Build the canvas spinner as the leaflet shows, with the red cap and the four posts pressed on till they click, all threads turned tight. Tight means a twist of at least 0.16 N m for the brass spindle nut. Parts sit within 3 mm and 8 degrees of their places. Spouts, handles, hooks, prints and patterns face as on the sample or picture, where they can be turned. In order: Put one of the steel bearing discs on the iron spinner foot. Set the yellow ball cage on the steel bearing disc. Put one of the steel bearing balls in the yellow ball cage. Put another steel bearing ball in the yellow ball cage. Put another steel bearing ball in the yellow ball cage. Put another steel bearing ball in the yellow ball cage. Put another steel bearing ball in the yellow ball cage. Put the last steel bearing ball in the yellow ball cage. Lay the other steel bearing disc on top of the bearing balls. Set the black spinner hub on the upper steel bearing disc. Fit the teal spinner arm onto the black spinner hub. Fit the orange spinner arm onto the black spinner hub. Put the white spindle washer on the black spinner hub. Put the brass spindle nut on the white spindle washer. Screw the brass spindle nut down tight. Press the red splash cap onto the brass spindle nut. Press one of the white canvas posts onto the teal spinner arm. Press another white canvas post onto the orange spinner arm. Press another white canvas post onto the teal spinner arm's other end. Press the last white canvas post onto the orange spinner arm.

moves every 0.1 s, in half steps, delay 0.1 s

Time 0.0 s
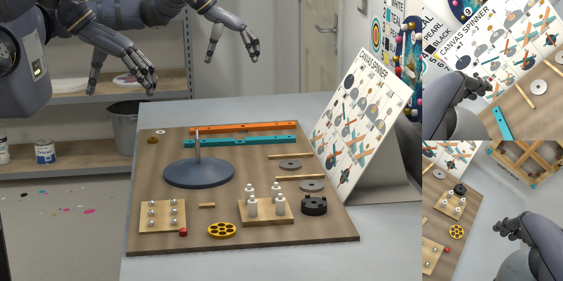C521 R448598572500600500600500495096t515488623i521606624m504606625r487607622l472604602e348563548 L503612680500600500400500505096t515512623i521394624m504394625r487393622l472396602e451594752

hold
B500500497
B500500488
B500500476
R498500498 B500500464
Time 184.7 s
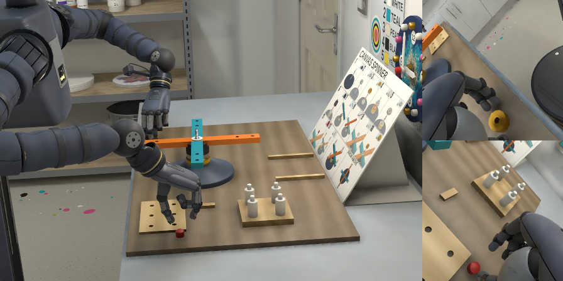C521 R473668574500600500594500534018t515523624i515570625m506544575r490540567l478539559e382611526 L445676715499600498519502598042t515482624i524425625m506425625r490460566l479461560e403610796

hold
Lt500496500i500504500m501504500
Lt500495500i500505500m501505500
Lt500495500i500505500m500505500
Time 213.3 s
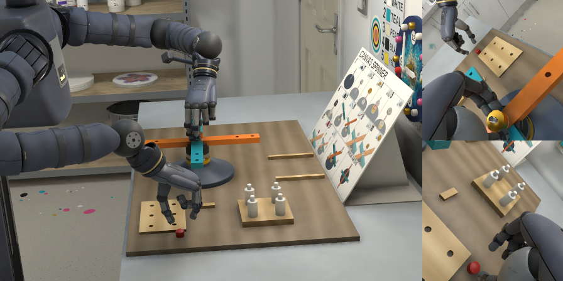C521 R473668574500600500594500534018t515523624i515570625m506544575r490540567l478539559e382610526 L479652654499600499519501598028t518476625i523432625m505433625r490457556l478458551e456610750

Lt498508500l501503503
Lt498505500i500495500r500502507l500502505
Lr500500504
Lt499500500r500500504l500500503
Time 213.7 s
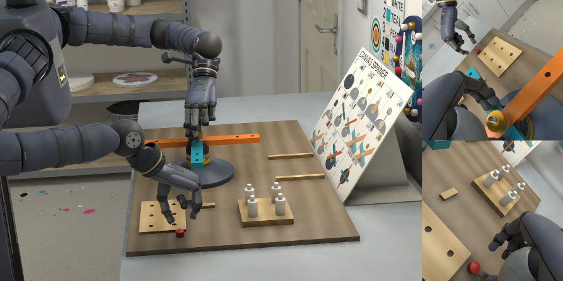C521 R473668574500600500594500534018t515523624i515570625m506544575r490540567l478539559e382610526 L479652654499600499519501598044t516483625i523424625m506424625r490459562l478461555e456610750

hold
Lr500500502l501500502
Lr500500502
Ll500500502
R498502500 L500496500r500501501
R496512500 L500476502l500500501
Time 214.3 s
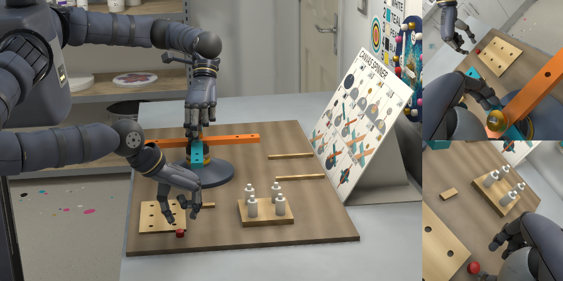C521 R473668574500600500594500534018t515523624i515570625m506544575r490540567l478539559e382610526 L479652654499600499519501598044t515483625i523424625m506424625r490459566l479461559e456610750

R492524499 L499454506502498500500
R492530499 L496448537502492500500
R496528500 L493454569500488500500
R498522502 L490468596500484500500
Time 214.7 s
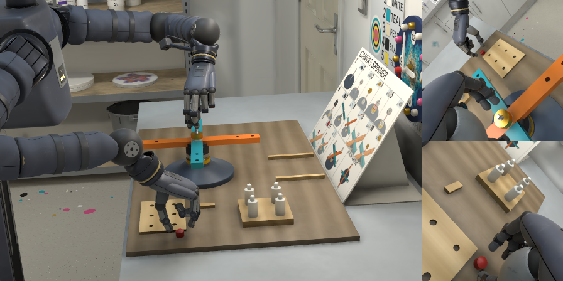C521 R472673574500600500594500534018t515523624i515570625m506544575r490540567l478539559e381611526 L479643659500600500516500599044t515483625i523424625m506424625r490460566l478461560e456606753

R498514502t500504500i500496500 L489480608500484500500e445486588
Ri500495500 L489486610500484500500e435486589
R500502500t500504500i500495500 L489486606500482500500e428490584
Rt500504500i500495500 L487488606500482502500e425492574
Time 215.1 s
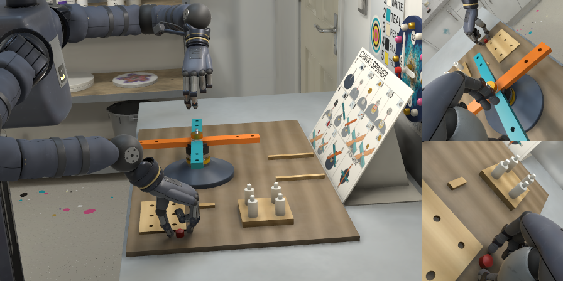C521 R472676574500600500594500534013t515527624i515567626m506544575r490540567l478539559e381611526 L477638682501600500503500600044t515483625i523424625m506424625r490460566l478461560e444603772

Ri500495500 L487488608500484502500e421488569
Rt500503500i500494500 L489488608502484500500
Rt500503500i501494500 L489488608502484500500
Rt500504500i501494500 L489486608500484502500
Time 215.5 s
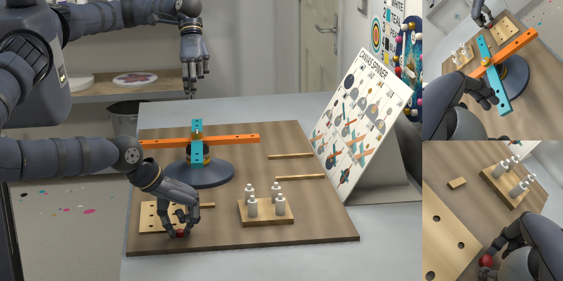C521 R472676574500600500594500534007t515530624i516561626m506544575r490540567l478539559e381611526 L474635706500600500490500600044t515483625i523424625m506424625r490460566l478461560e426600788

Rt500503499i500496498m500500499r500500499 L489486606500484502500
Rt501507498i501492497m500500497r500500497l501500498 L491488604502484500500
Rt500508498 L492494593502486500500
Rt500510498i501492498m500500497r500500497l501501497 L492508563500490502500
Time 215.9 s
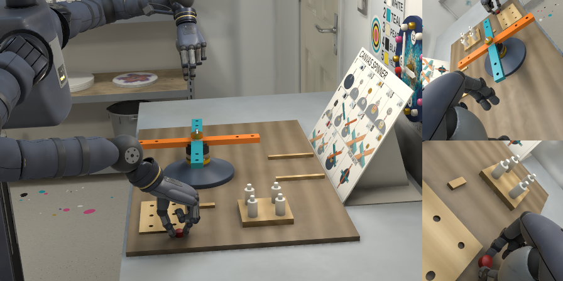C521 R472676574500600500594500534006t515530624i516559625m506544573r490540565l479539558e381611526 L472633729500600500478500598044t515483625i523424625m506424625r490460566l478461560e408598797

Rm500500497r500500497 L497520532
Ri501491497m500500497r500500497l500500498 L501516512
Rt501507498i501492497m500500497r500500497l500500498 L500506502502500500500
Rt501504499i501495499m500500497r500500497l500500498
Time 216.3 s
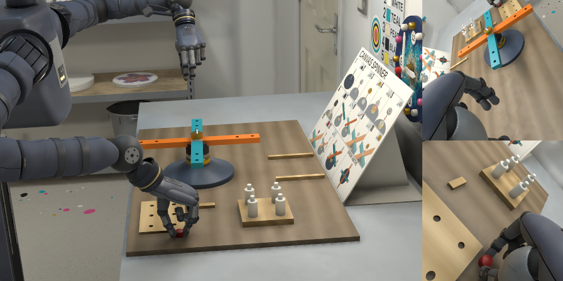C521 R472676574500600500594500534005t515531624i516559626m506544569r490540561l479540555e381612526 L471636736499600500475500597044t515483625i523424625m506424625r490460566l478461560e401598799

Rt501504499i501496499m500500497r500501498l500501498
Rm500500499l500501500 L500500500
Rr499501501l500500501
hold
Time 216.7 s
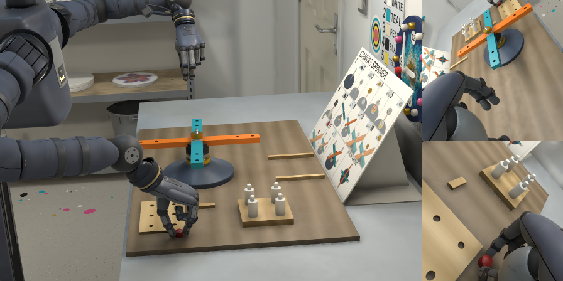C521 R472676574500600500594500534006t515530624i516559626m506544567r490541559l479541554e381611526 L471636736500600501475499597044t515483625i523424625m506424625r490460566l478461560e401598799

hold
hold
hold
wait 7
R500492500
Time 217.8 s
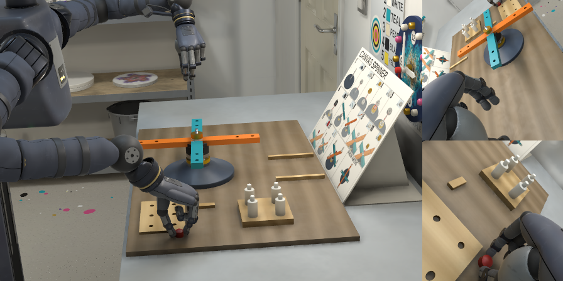C521 R472676574500600500594500534006t515530624i516559626m506544567r490541560l478540554e381611526 L471636735500600501475499597044t515483625i523424625m506424625r490460566l478461560e401598799

R500480502
R499462512500496500500
R503444528500490500500
R506438558500478500500
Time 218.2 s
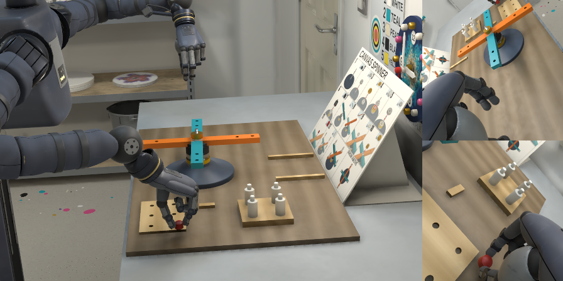C521 R472670576500600500593500536006t515530624i516559626m506544567r490541560l478540554e381612526 L471636735500600501475499597044t515483625i523424625m506424625r490460566l478461560e401598799

R508440582500466500500
R510448595500462500500
R511454601500462500500t502505499m500500501
R511456603500462502500t502506498i500495498e615380518
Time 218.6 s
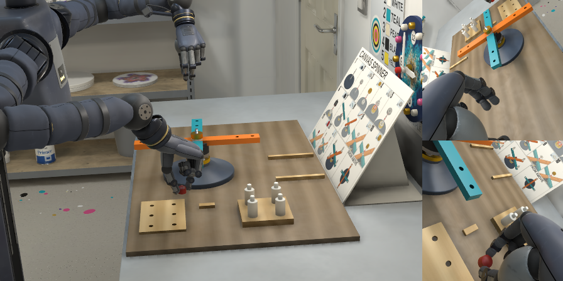C521 R474658594501600500582500557006t515530624i516559626m506544567r490541560l478540554e395599524 L471636735500600501475499597044t515483625i523424625m506424625r490460566l478461560e401598799

R511456603502462502500t501507498i500494498m500500499r500500499e610392537
R509458604502462500500t501508498i501493498r500501498l500500499e604406552
R511458601502462500500t500508498i501492498m500500497l500501498e595418559
R511458601502462500500i501491498r500501498e587434565
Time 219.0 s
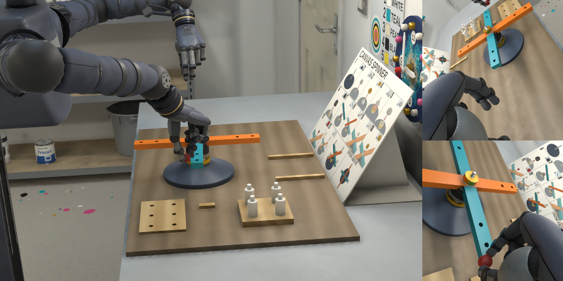C521 R476648616500600499562500578006t517531624i516559626m507544566r490542559l478540554e419575531 L471636735500600501475499597044t515483625i523424625m506424625r490460566l478461560e401598799

R511456603502462500500t500508498i501491497m500501497r500501498l501501498e581450568
R511458603502462500500r500501498
R511464601502462500500
R508484598502462500500
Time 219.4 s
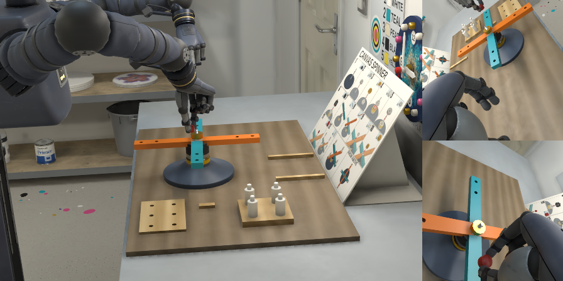C521 R478639639500600500537500593006t516531624i516559626m507545563r490543557l479542552e438563546 L471636736500600501475499597044t515483625i523424625m506424625r490460566l478461560e401597799

R507506588502468500500
R506526556502482500500
R502534522502494500500
R500524502t500507498i501493498
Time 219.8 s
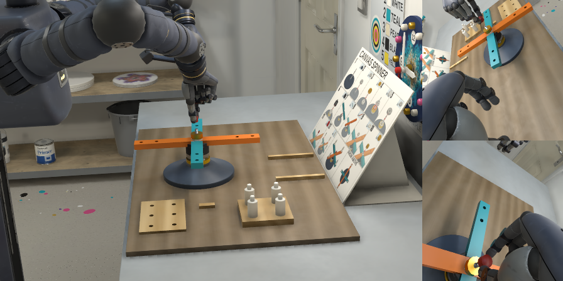C521 R480641655500600500518500598006t516531624i516559625m507545563r490543556l479542551e451563560 L471636736500600501475499597044t515483625i523424625m506424625r490460566l478461560e401597799

Rt500505499i501496499m500499501r500500501
Rm500499503r500499502l500499502
Rm500499503r500499503
Rt500505499i500496499m500499503l500499502
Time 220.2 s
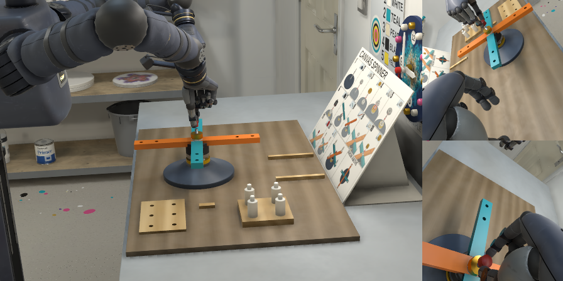C521 R480643654500600501519499598006t516530624i516559626m507544565r490542558l478541553e453564561 L471636735500600501475499597044t515483625i523424625m506424625r490460566l478461560e401597799

R504502500498500500500
R506504499
R506506499498500502500
R504506500
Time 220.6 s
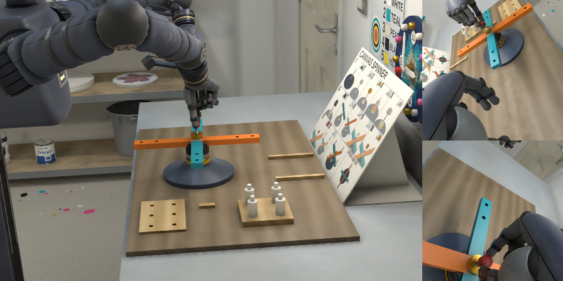C521 R480644654500600500519500598006t516531624i515560626m507543567r490542559l478540554e453565562 L471636735500600501475499597044t515483625i523424625m506424625r490460566l478461560e401597799

R502508500
R500510500
R500508500
R500508500
